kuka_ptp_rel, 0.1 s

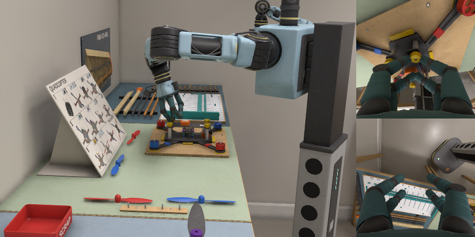R joints 116 98 -90 120 -80 114 70, 325 -423 254, 0 0 -100, -70 71 0, 42, tips 19 -29 131, 19 29 131, -19 29 131, -19 -29 131. L joints 100 49 -113 106 -68 83 -28, 381 187 88, -36 -7 -93, 19 -98 0, 14, tips 19 15 129, 19 -15 130, -19 -5 127, -19 4 127. Torso joints 722. Base. Camera -485 1550 509, 51 -82 -26, -84 -54 2

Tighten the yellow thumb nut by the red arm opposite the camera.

R: PTP_REL {A1 0.04, A2 0.08, A3 0.04, A4 0.08, A5 0.03, A6 0.05, A7 0.01}
L: PTP_REL {A1 -0.05, A2 0.02, A3 -0.03, A4 0.08, A5 0.09, A6 0.08, A7 0.11}
L: GRIP(0.0)
